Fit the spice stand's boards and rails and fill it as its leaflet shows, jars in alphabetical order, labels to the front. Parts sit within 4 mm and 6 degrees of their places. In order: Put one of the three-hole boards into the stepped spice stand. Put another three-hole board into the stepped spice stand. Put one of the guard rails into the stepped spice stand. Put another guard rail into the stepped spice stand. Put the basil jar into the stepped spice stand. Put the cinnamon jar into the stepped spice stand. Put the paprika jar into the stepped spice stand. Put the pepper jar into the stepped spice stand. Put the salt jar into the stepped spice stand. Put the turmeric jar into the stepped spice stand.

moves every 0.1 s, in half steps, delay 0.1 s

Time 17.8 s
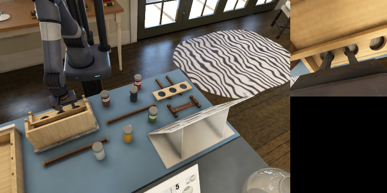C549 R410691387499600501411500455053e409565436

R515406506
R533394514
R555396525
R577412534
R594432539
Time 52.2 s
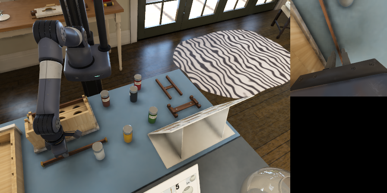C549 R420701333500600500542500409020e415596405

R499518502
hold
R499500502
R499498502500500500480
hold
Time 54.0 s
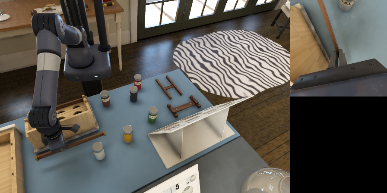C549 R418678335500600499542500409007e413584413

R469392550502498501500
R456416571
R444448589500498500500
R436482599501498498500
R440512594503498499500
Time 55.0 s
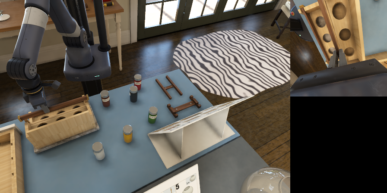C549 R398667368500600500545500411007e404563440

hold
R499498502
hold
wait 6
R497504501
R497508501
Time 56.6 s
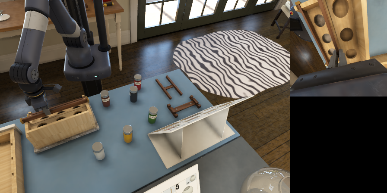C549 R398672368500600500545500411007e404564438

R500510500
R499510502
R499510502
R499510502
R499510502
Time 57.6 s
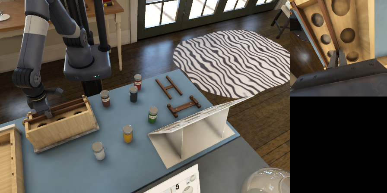C549 R398677368500600500545500411007e404566435

hold
hold
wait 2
R500500500500500500515
hold
R499498502
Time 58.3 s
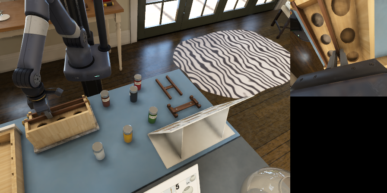C549 R398677368500600500545500411020e404566435

hold
R499494502
R499484502
R504464502500498500540
R510438502500492500540
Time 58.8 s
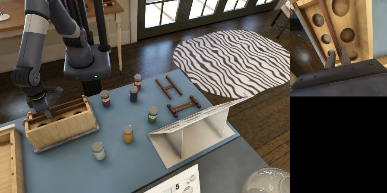C549 R398673368500600500545500411022e404564437

R529424503500484500540
R562424506500476500532
R591440509500470500500
R608464510500464500500
R617484509501460498500
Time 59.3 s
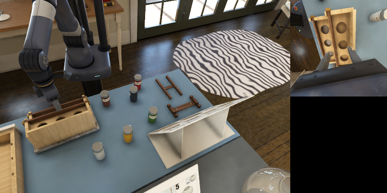C549 R417656369499600500565501424064e411560446

R621498511501456498500
R621506511500454500500
R619512510500452500500
R619518510501450498500
R619520510499450497500
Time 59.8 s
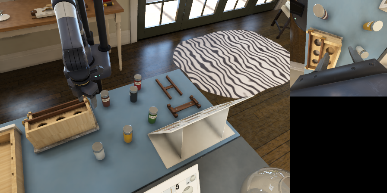C549 R454659372499600500594501465064e423563443

R619522510499450497500
R617524509501452498500
R617526509501454498500
R617524509499454497500
R617522509499456497500
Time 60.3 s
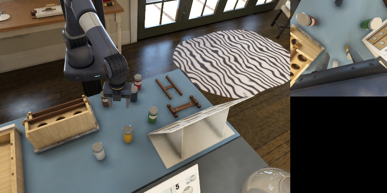C549 R484665374499600500600501505064e440571438

R617524509500460500500
R611524509500466500500
R598520508499472497500
R581516507499478497500
R560512505501486498500
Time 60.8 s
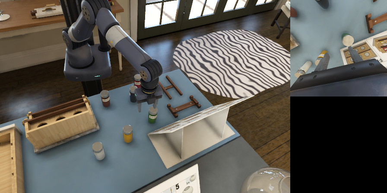C549 R513671375499600500593501536064e457585433

R542506504501492498500
R524502504499494497500
R512500503
hold
R500498500500500500500
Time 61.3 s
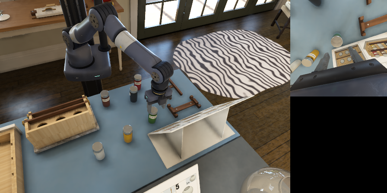C549 R520672376500600500592500540064e461589433

R497498501
hold
R497498501
R497500503500504500500
R494502508500510500500
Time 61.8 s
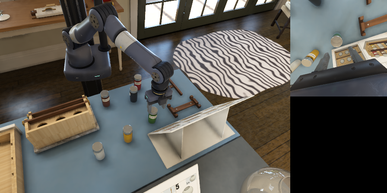C549 R520673376500600500592500539064e461589433

R492504514500520500500
R491508518500536500500
R490512520500550500500
R489518517500556500500
R490522513501552498500
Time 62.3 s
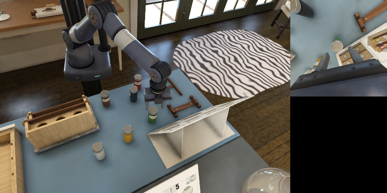C549 R518677380500600500600500498064e460587435

R494528508501538498500
R496530505500522500500
R497526503500510500500
R497516501500502500460
R497506501500500500460
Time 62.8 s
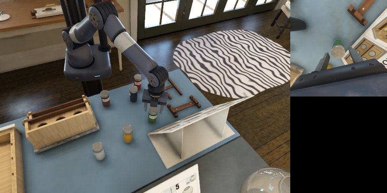C549 R518683381500600500599500483063e461588434

R499500502500500500460
R497498501500500500460
R497498501498500499460
R497498501498500499490
R497498501500500500490
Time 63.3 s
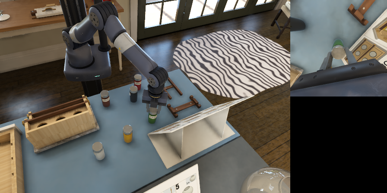C549 R518684381500600500598500483042e461588434

R497498501500500500490
hold
hold
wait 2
R497486501
R497468501500502500500
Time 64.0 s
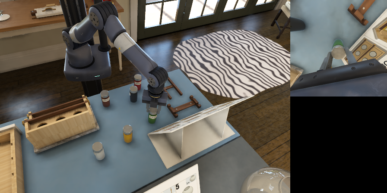C549 R518682381500600500598500483042e461588434

R497440501500510500500
R496416500500522500500
R489394500500534500500
R482384501500542500500
R476380501500548500500
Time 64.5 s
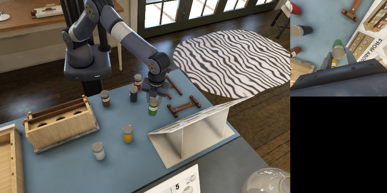C549 R515656381500600500589500455042e456580438

R468380498500554500500
R457386495501558498500
R446388495501562498500
R433398494502564501500
R421406493502568501500
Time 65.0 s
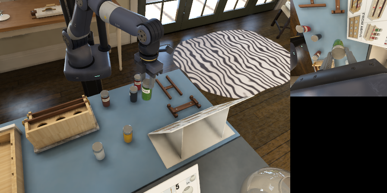C549 R501626379500600500549500413042e445571443

R409418491500572500500
R398430491500572500500
R392446490502572501500
R388460489502572501500
R382472488500574500500
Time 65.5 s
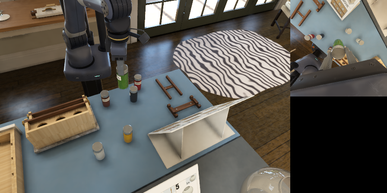C549 R475612377500600500488500401042e430562448

R380484487500572500500
R378502487500570500500
R382520486499568502500
R392544488499566502500
R404568491502564501500
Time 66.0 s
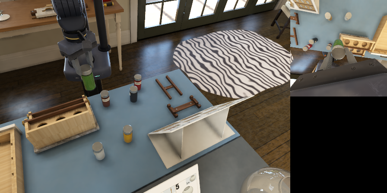C549 R443615373500600499429499430042e417557455

R425588493502558501500
R444604494500556500500
R463610496500550500500
R477604499500542500500
R487588501500532500500
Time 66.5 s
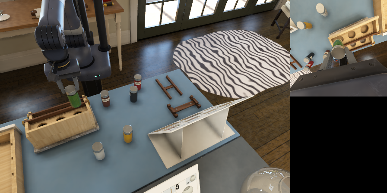C549 R429643372500600500404500473042e414558451

R493570501500522500500
R497546501500514500500
R497528501500508500500
R497512501
hold
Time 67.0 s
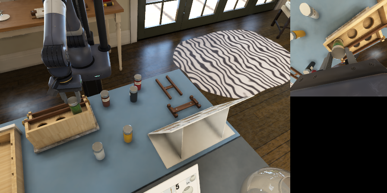C549 R428655372500600500401500485042e414560447

hold
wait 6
R499498502498498499500
R498500504499492502500
R496502505499490502500
R497508503500494500500
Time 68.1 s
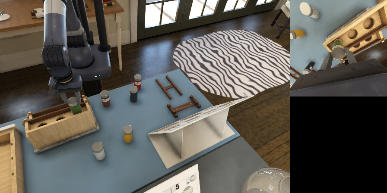C549 R428656372499600500402499481042e415560448

R497510503
R499510502
R499508502
R499508502
R499508502
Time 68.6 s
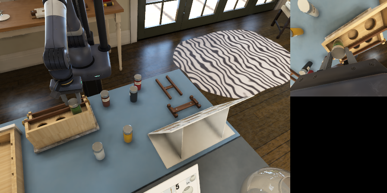C549 R428659372499600500402499480042e415560446

R500508500
R497510501
R497510501
R499510502
R499510502
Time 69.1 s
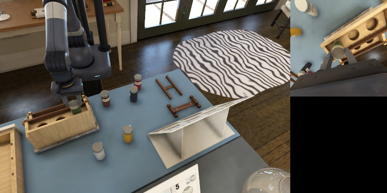C549 R428662372499600500402499480042e415561445

R499508502
R499498502
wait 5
R497498501500500500511
hold
hold
hold
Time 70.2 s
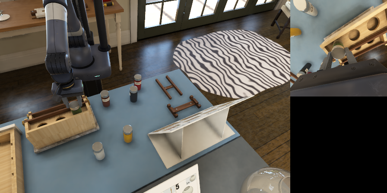C549 R428663372499600500402499480042e415561445

hold
hold
hold
R499492502
R499478502500500500511
R504464506500484500500
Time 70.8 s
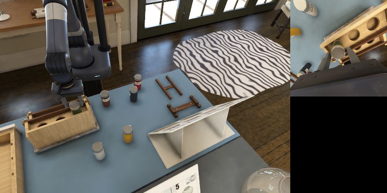C549 R428661372499600500402499480053e415560446

R513456516500460500500
R524460527500438500500
R531478536500422500500
R533492542500412500500
R531498541500410500500
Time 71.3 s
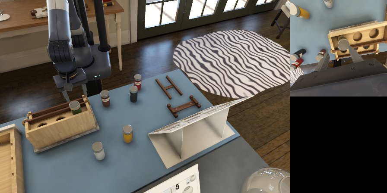C549 R434653379499600500425499434064e415557454

R531502536500410500500
R529504534500410500500
R528506533500410500500
R526506532500410500500
R526508532500410500500
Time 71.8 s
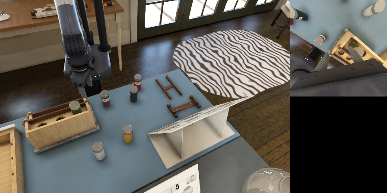C549 R443654388499600499502499400064e417556460

R526512532500410500500
R525516530500410500500
R525520530500410500500
R523526529500410500500
R522532526500410500500
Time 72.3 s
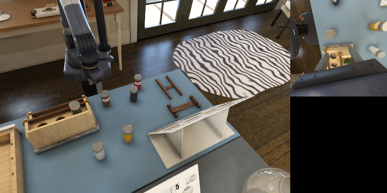C549 R450659396500600499577500436064e418555462

R517536522500416500500
R513540516500424500500
R508540512500438500500
R504534506501456498500
R500524504501472498500
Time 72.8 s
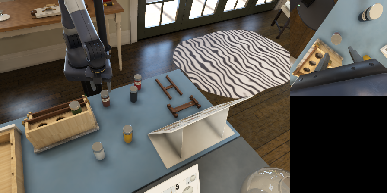C549 R454669401500600500600500502064e422557458

R499516502500482500500
hold
R497502501500498500500
R497500501
hold
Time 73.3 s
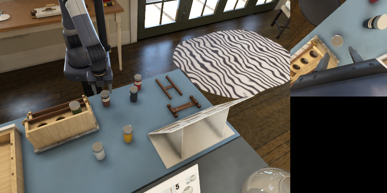C549 R454673401500600500599500513064e423557457

hold
R498500506
R497504512
R497514523
R498526532
R498534527
